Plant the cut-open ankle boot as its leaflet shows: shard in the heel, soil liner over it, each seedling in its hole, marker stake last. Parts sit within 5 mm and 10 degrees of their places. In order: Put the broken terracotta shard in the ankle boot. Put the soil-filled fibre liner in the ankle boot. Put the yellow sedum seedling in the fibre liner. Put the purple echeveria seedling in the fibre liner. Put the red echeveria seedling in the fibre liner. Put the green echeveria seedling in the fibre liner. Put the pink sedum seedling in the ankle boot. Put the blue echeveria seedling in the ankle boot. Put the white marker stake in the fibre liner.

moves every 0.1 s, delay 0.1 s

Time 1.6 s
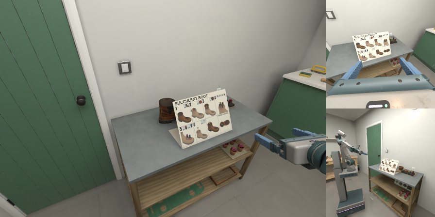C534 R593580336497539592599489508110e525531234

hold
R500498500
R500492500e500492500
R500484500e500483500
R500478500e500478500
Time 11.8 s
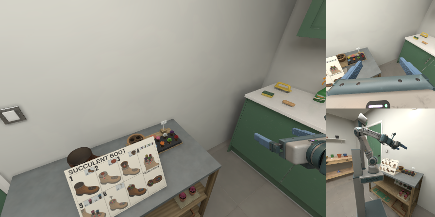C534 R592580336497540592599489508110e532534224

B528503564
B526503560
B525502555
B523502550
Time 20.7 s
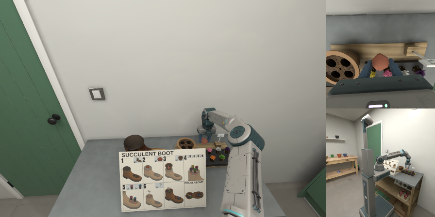C534 R573684431500600501599500511049e580597348

R454470490
R452474490
R450476490
R450479489500499500500
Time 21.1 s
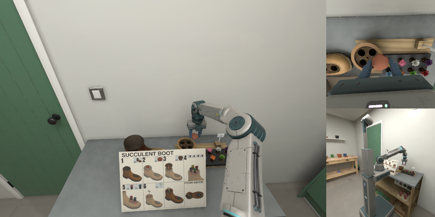C534 R553670426500600500599500512049e574584346

R449481489
R448482489
R448483489
R448485489
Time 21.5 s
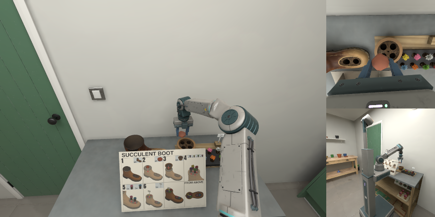C534 R531662422500600500599500512049e565576345

R448486489
R447487490
R446488489
R446489489500499500500
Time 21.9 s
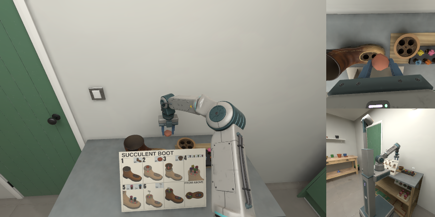C534 R509656417500600500599500512049e553573346

R447489489
R447490489
R447492489
R447494489
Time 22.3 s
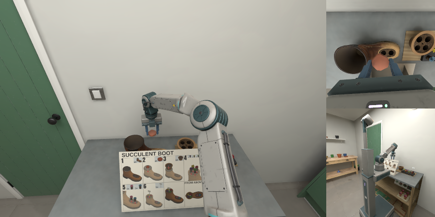C534 R485651412500600500599500513049e540572346

R449496489
R460499491
R473502494
R487502498
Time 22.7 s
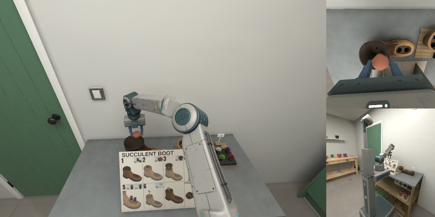C534 R464649407500600500599500513049e526575347

hold
hold
hold
hold
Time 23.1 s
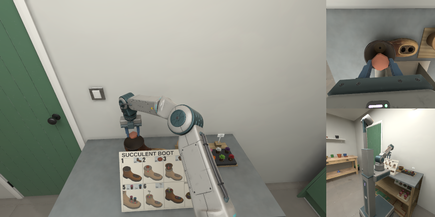C534 R461650407500600500599500513049e523577347

hold
R499510499
R498521498500499500500
R498533498
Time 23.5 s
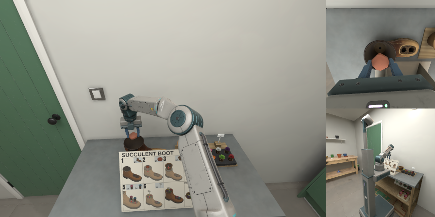C534 R460653407500600500599500513049e523577347

R499538499500499500500
R500538499500499500500
R500534500
R500531500
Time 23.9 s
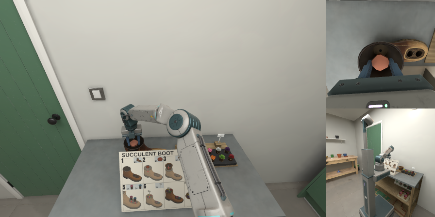C534 R460669406500600500599500515049e522583350

R500530499
R500527500
R500523500
R500513500
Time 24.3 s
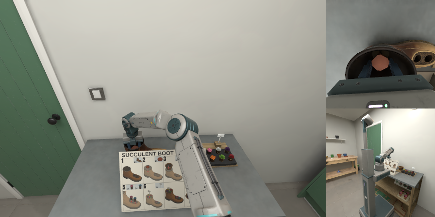C534 R460681406500600500599500515049e521590352

R500504499501500500510
R501500499500500499508
hold
hold
